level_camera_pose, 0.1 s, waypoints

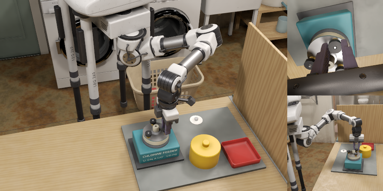R 82 960 941, 0 100 0, 29 0 -96, 23. Base. Camera 1110, 0 65 76, 100 0 0
R520740485500600500529500404023 B500500500

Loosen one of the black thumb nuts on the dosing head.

R521740485499600500561500421033 B500499500
